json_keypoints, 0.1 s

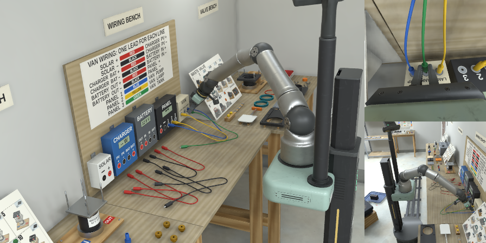R 685 -359 94, 58 -1 -81, 1 100 0, 13. Base. Camera -273 1567 951, 43 -81 -39, -90 -44 -8
{"arm": {"points": [615.8, -358.2, 191.9, 685.3, -376.1, 94.2, 685.7, -342.8, 94.1]}, "base": [0.0, 0.0, 0.000]}

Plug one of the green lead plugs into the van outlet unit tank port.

{"arm": {"points": [620.9, -357.7, 191.9, 690.3, -368.9, 94.2, 690.6, -348.9, 94.1]}}
